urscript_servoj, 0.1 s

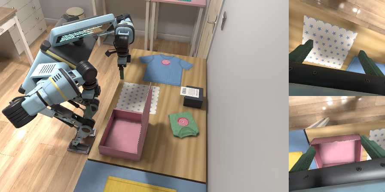R joints 46 109 23 127 -54 103 -137, 325 -380 1003, 0 0 -100, 0 100 0, 110. L joints 146 4 -83 92 -70 97 -90, 428 -59 961, 0 0 -100, 0 100 0, 110. Torso joints 265. Base. Camera 604 -1093 1813, -3 70 -71, 100 8 4
servoj([0.8017, 1.9056, 0.3986, 2.2116, -0.9419, 1.7998, -2.3870]) # right
rq_move(0) # right
servoj([2.5449, 0.0738, -1.4520, 1.5996, -1.2134, 1.6969, -1.5719]) # left
rq_move(0) # left
set_torso([0.265])
set_base([0.000, 0.000, 0.0000])

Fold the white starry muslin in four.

servoj([0.7997, 1.9093, 0.4004, 2.2123, -0.9398, 1.7972, -2.3862]) # right
servoj([2.5446, 0.0764, -1.4517, 1.6020, -1.2133, 1.6967, -1.5716]) # left
set_base([0.000, 0.019, -0.0265])
